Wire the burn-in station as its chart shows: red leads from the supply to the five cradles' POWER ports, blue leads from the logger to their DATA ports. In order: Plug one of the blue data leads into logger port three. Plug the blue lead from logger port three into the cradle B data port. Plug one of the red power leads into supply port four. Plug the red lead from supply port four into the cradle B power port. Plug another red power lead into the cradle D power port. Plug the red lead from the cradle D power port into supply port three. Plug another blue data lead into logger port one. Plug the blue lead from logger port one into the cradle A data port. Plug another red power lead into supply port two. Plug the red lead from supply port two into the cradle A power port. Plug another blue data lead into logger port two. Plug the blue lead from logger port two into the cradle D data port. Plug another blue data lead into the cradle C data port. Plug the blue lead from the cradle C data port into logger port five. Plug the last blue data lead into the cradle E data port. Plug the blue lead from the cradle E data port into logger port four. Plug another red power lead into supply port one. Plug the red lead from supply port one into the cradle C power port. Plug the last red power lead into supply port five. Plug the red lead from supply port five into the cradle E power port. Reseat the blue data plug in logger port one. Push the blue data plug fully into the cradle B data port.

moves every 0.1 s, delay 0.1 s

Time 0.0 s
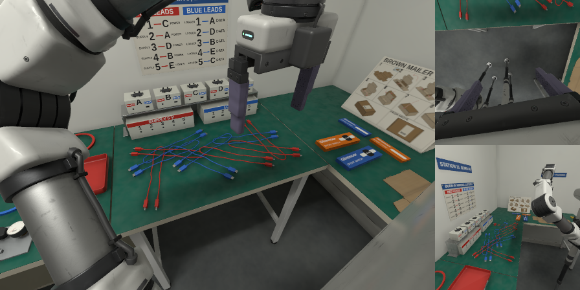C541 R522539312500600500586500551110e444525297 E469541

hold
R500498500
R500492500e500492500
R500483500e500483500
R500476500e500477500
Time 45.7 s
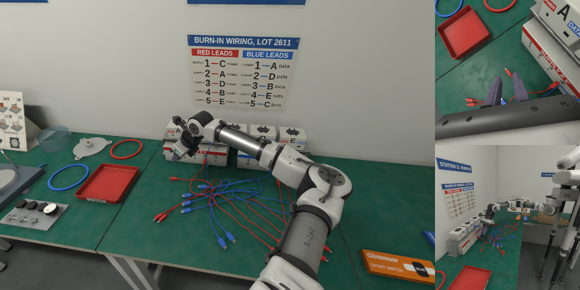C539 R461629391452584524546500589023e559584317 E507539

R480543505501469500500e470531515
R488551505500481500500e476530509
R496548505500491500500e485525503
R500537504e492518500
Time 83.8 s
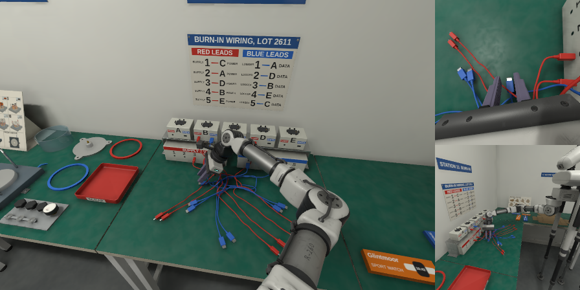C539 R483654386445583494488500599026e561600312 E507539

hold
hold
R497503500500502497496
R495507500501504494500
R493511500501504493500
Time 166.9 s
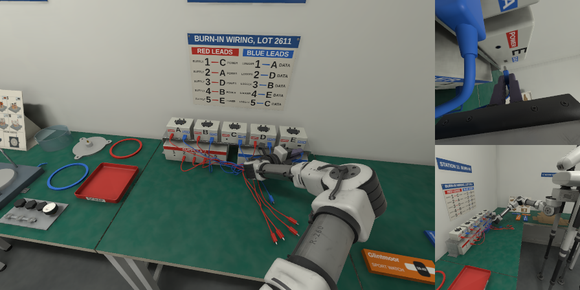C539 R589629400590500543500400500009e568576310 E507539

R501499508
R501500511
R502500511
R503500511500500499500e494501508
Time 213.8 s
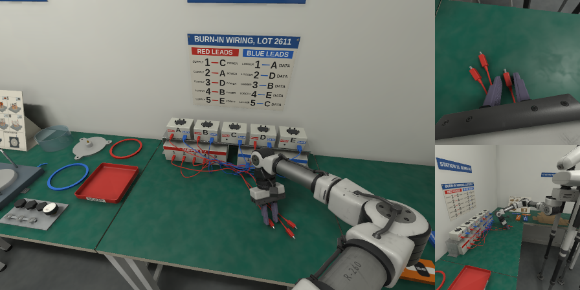C539 R550661340516584447404500471025e580585294 E507539

R500503500501501500500e499497502
R500502500
hold
R500502500500500500475
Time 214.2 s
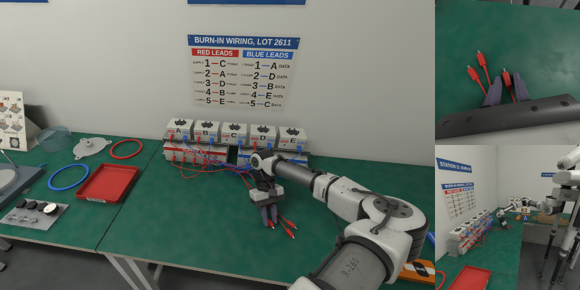C539 R550663340515584448404500472025e579583295 E507539

hold
hold
hold
hold
hold
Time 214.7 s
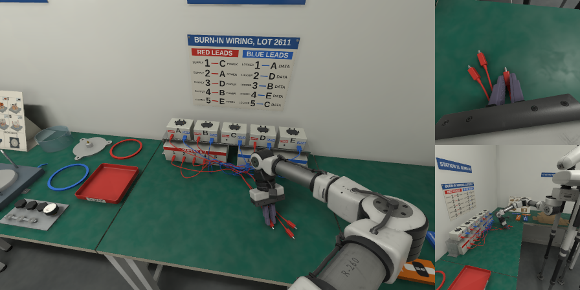C539 R550663341516584448404501472012e579583295 E507539

R499500499
R499489498
R499473498
R499457499501503500500
R497449501501508501500e500454495
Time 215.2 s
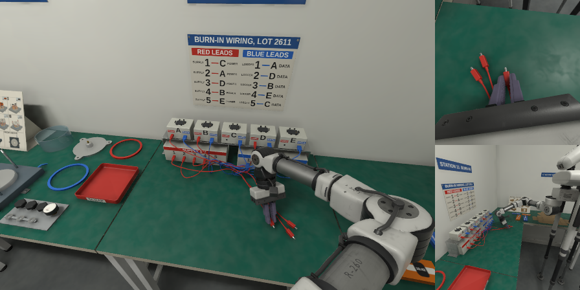C539 R550660340515584448404500472011e580581294 E507539

R491449507502520501500e498457497
R486454514503531500500e498472497
R484465519504537500500e501488495
R485473521504539500500e502492494
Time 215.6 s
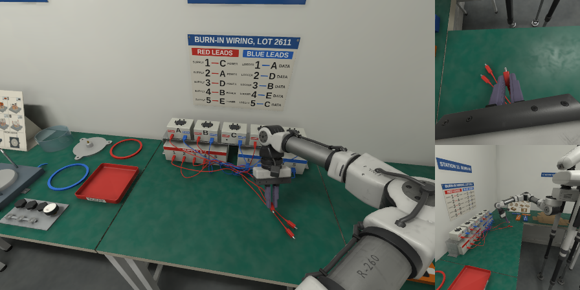C539 R546637343501586449400500498011e580566292 E507539

R484479522504539500500e502493494
R484482522504539499500e502491493
R484484522504539498500e503494493
R485485522503539497500e504496491
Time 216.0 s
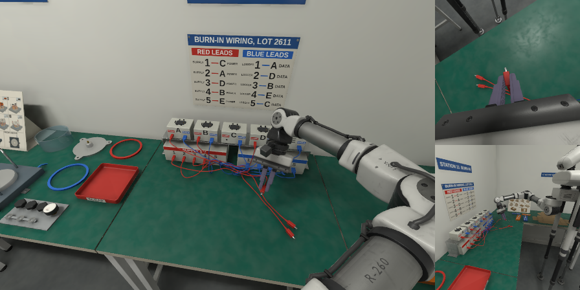C539 R539627352476589461415500552011e581562290 E507539

R484486522502539497500e503493491
R484487523502539498500e501488492
R484489523501539499500e500486493
R485491522500540499500e499484493
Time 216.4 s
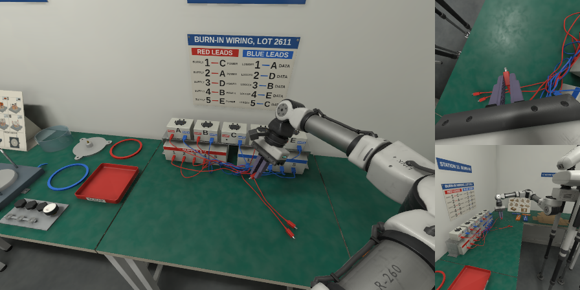C539 R533621362464592483457500590011e582559286 E507539

R485493523500540500500e497483495
R485495523500539501500e498487495
R485496523500539502500e500497498
R485497523500539502500e500499500
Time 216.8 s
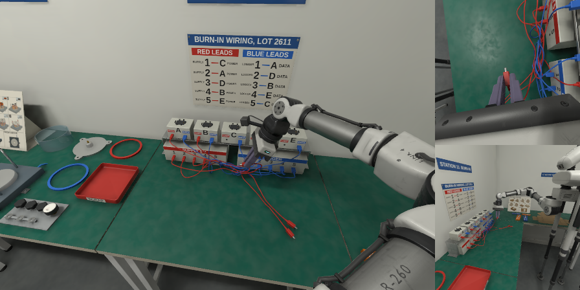C539 R527618370461592503506500600011e581553284 E507539

R485499523501539503500e499499502
R485501523502540503500e497497504
R485503523503540503500e497504508
R485504524503539503500e495506513
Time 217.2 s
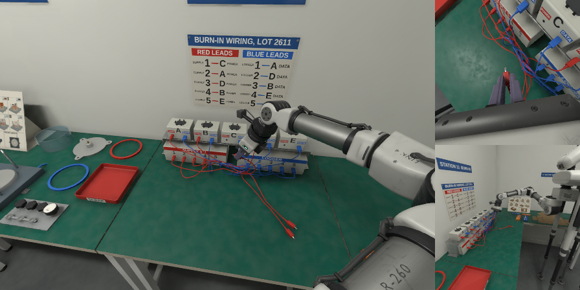C539 R520618381467590528564500576011e580552285 E507539

R486504525504539503500e489499518
R486505525504540503500e485499524
R486507527505540502500e478499532
R488510532505538501500e471498538
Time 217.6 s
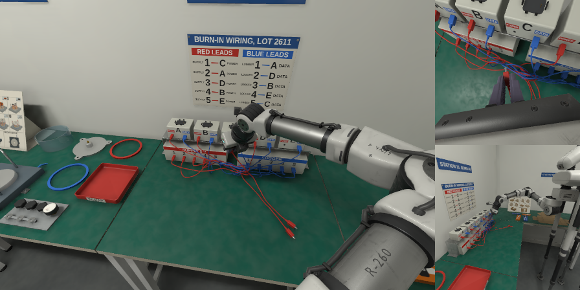C539 R514619391486587547595500530011e576553293 E507539

R493516538504529500500e469505539
R498521540502519500500e472514535
R502520534501510500500e481517525
R503514524e489514515
